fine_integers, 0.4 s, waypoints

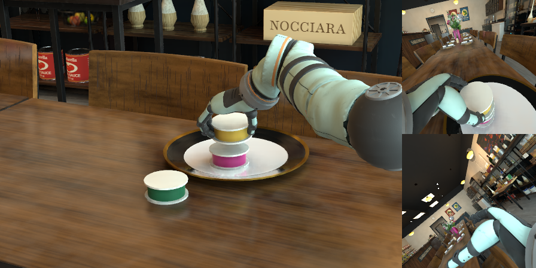R 411 -383 1073, 73 68 8, 67 -73 11, 81, tips 13 -10 103, 18 89 104, 3 90 105. L 710 -71 832, 12 -52 -85, -97 -23 1, 54, tips 13 -7 105, 18 -76 105, 4 -73 105. Camera 342 936 1225, 36 -86 -35, -92 -38 -3
41131,-38314,107307,-16895,-7753,-19146,8060,1259,-1032,10331,1784,8897,10429,338,8961,10529,70984,-7078,83184,21344,-16887,6133,5448,1264,-743,10451,1813,-7584,10531,351,-7317,10528

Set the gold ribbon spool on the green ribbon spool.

41121,-38316,107308,-16893,-7767,-19154,8060,1258,-1031,10331,1785,8896,10429,337,8961,10529,72069,-4089,83106,21837,-16399,6377,3863,1365,-2440,10252,1713,-6384,10531,351,-6716,10428
